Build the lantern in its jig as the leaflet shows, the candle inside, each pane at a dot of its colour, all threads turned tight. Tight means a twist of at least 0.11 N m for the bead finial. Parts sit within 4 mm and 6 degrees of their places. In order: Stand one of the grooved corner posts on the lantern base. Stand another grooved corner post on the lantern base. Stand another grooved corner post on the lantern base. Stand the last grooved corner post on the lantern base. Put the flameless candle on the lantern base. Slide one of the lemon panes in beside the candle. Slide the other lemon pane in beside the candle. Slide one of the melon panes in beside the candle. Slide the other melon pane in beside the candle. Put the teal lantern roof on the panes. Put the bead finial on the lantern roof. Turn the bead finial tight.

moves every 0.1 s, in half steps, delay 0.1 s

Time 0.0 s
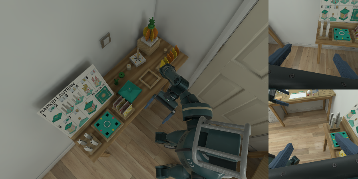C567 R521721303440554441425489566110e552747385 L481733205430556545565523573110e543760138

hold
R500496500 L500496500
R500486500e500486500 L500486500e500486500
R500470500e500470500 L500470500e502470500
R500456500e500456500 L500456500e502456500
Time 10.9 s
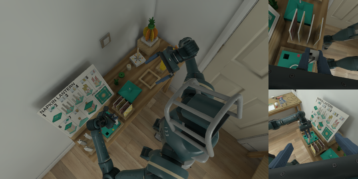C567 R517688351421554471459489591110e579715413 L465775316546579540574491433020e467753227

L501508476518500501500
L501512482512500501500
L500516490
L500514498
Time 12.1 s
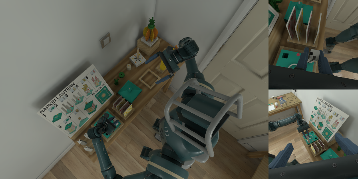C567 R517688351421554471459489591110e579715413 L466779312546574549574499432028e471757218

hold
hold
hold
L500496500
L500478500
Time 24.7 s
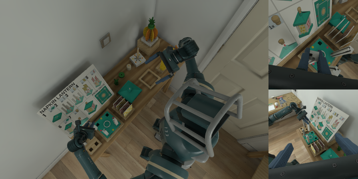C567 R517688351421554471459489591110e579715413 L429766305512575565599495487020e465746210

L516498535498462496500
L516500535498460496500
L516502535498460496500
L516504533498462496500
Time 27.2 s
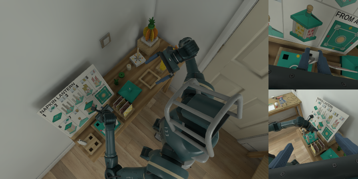C567 R517688351421554471459489591110e579715413 L439775328460580546567491574020e468756232

L504504500498500508500
L512504501497500514500
L520508499499500518500
L522508499499500518500
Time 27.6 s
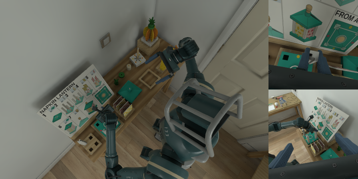C567 R517688351421554471459489591110e579715413 L440775328457578545567495574020e469757231

L516512501499500512500
L510516500
L504514500
L502512500
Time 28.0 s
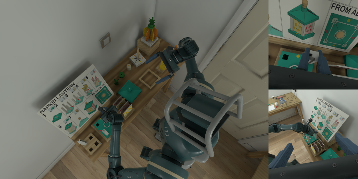C567 R517688351421554471459489591110e579715413 L443778328449574545567501574020e471759231

hold
L502502500
L502502500500500500500
hold
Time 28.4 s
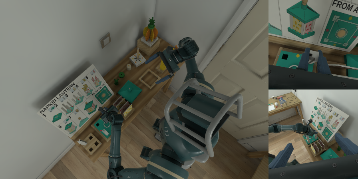C567 R517688351421554471459489591110e579715413 L443779328450574545568501574020e471760230

hold
L500502500500500498523
hold
L500500500500500500500
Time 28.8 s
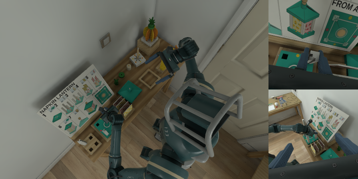C567 R517688351421554471459489591110e579715413 L443779328450574545568501574027e471760230

hold
hold
hold
L500496500
L500474500
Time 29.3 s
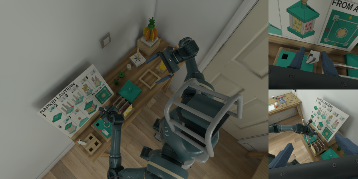C567 R517688351421554471459489591110e579715413 L443779328449574545568501574043e471760230

L496450496
L481434475
L465434448
L452450426
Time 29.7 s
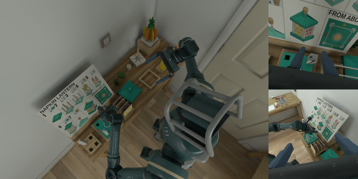C567 R517688351421554471459489591110e579715413 L442771326449574545567501574043e469757230

L442470411
L439490405500500502500
L437498403
L437504403
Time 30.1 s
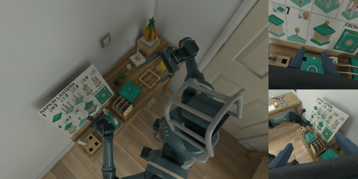C567 R517688351421554471459489591110e579715413 L431763309449573545567501574043e467751214

L437506405
L437510405
L440510411
L452510427
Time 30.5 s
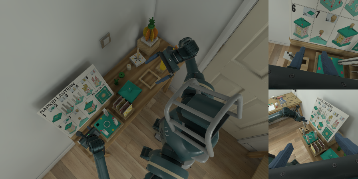C567 R517688351421554471459489591110e579715413 L418765288449573545567501574043e472744195

L465508448
L481504473
hold
L500500500
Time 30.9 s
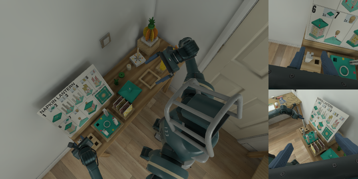C567 R517688351421554471459489591110e579715413 L410766276449573545567501574043e475740187

hold
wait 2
L496520502
L490538503
L490550505
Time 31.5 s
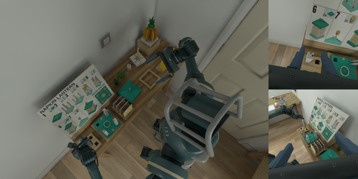C567 R517688351421554471459489591110e579715413 L410767276449573545567501574043e476741188

L492550506500498500500
L494546504
L496538504
L498522502
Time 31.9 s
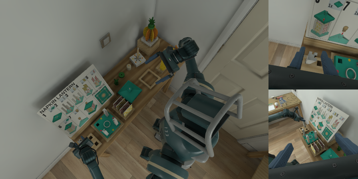C567 R517688351421554471459489591110e579715413 L408777278449573545567501574043e476745189

L498508500
hold
L500500500500500500460
L500500500500500500460
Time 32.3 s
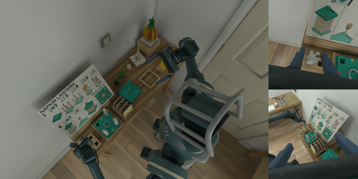C567 R517688351421554471459489591110e579715413 L407780278449573545567501574043e477746190

L500500500500500500460
L500500500500500500467
hold
hold
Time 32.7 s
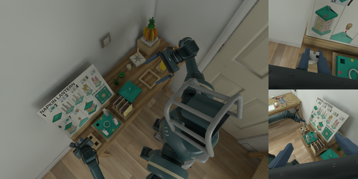C567 R517688351421554471459489591110e579715413 L407780278449573545567501574020e477746190

L500496500
L502476500
L502454502500502500500
L505452512498512500500
L513464523498524498500
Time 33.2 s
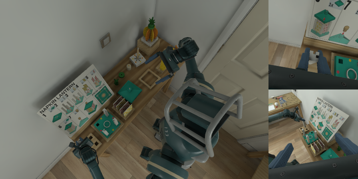C567 R517688351421554471459489591110e579715413 L408776278449573545567501574020e476744190

L516480531498534498500
L518490533498538498500
L520494533498540498500
L522494533498540496500
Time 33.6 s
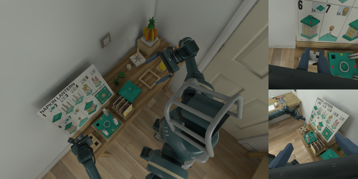C567 R517688351421554471459489591110e579715413 L410771284461575554581501558020e473742192

L522496535498538496500
L522496533496538498500
L520496533498540498500
L520496533498540498500
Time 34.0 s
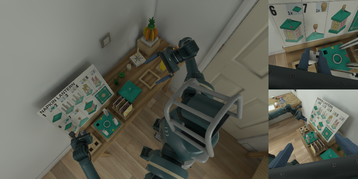C567 R517688351421554471459489591110e579715413 L415770291479577561594499533020e470742197

L522498531498540496500
L522498531496538496500
L522500531496538498500
L522502531498538498500
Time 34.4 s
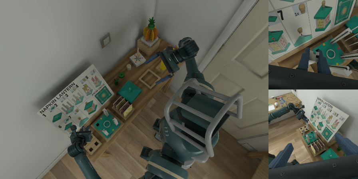C567 R517688351421554471459489591110e579715413 L420769297499578563600497505020e466742205

L520502531498540498500
L521500529498540498500
L521500529496538498500
L521502529496538496500
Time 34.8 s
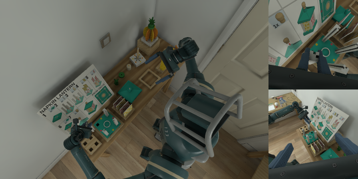C567 R517688351421554471459489591110e579715413 L424769304518579559597495476020e462742215

L521500529496540496500
L521500529498540498500
L521500529498538498500
L519504525498536498500
